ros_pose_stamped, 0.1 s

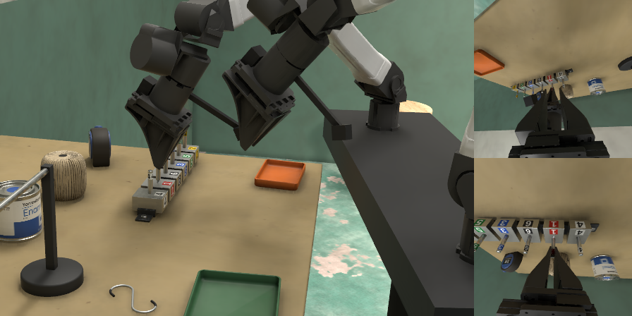R 503 -1 69, 47 -14 -87, 28 96 0, 7. L 359 98 141, 55 -32 -77, 51 86 0, 23. Camera 419 1121 461, -4 -95 -32, -100 2 4
right_pose: {position: {x: 0.5028, y: -0.0006, z: 0.0694}, orientation: {x: 0.135, y: 0.958, z: -0.036, w: 0.250}}
right_gripper: {position: 0.0067}
left_pose: {position: {x: 0.3586, y: 0.0982, z: 0.1414}, orientation: {x: 0.248, y: 0.908, z: -0.088, w: 0.325}}
left_gripper: {position: 0.0234}

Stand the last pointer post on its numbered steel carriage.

right_pose: {position: {x: 0.5028, y: -0.0004, z: 0.0694}, orientation: {x: 0.148, y: 0.956, z: -0.041, w: 0.249}}
right_gripper: {position: 0.0000}
left_pose: {position: {x: 0.3586, y: 0.0982, z: 0.1414}, orientation: {x: 0.248, y: 0.908, z: -0.088, w: 0.324}}
